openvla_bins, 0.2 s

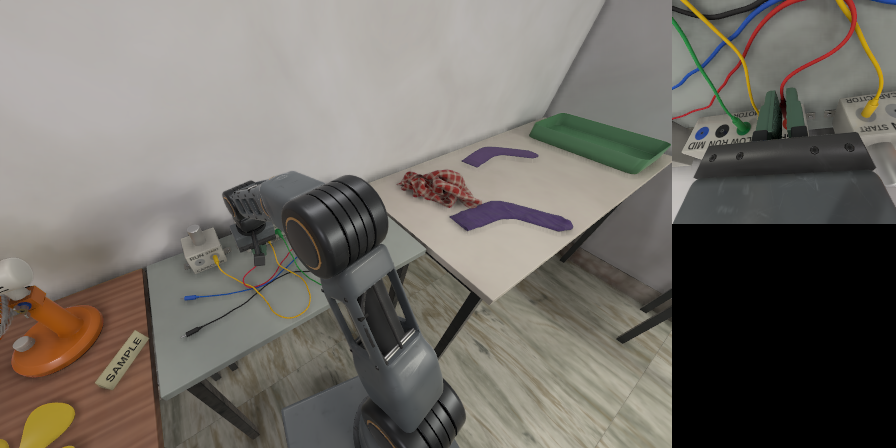R -214 72 712, -6 66 75, -85 36 -39, 10. Base. Camera 589, 0 -73 -68

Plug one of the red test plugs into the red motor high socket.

125 127 134 128 128 128 0 128 128 128
